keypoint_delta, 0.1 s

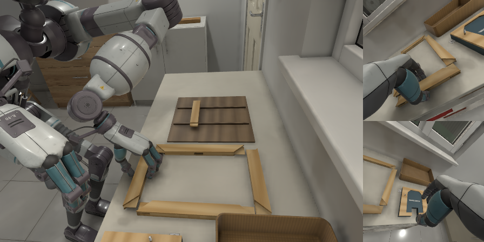R -241 323 296, 0 100 0, 86 0 -52, 54, tips 21 21 153, 30 95 155, 6 96 155. L -172 527 529, 2 100 0, -99 2 11, 39, tips 21 -28 153, 30 -88 154, 5 -88 154. Camera 548, -5 55 83, 100 9 0

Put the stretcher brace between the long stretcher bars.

R500500500504500498496500502t500499500i500499500m500500500 L500500500496500500505500499t500502500i500498500m500498500
